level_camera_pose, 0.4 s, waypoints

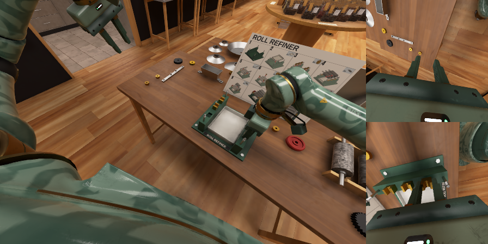R 244 396 230, 1 100 0, -63 1 -77, 26. L -195 174 426, 14 93 33, -60 34 -72, 34. Base. Camera 1318, 0 82 58, 100 0 0
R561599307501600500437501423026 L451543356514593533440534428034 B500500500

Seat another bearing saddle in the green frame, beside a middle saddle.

R561600308501600500437501423000
